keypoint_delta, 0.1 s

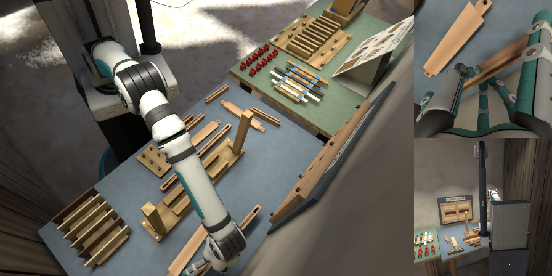R 76 852 92, 0 100 0, 71 0 -70, 15, tips 0 -18 147, 109 -36 132, 8 12 146, -8 12 146, -111 -36 130. Base. Camera 934, 4 85 53, 100 -5 0

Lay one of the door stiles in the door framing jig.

R499494501510501490489501510t500526483i502499498m496481489r503481489l501500500
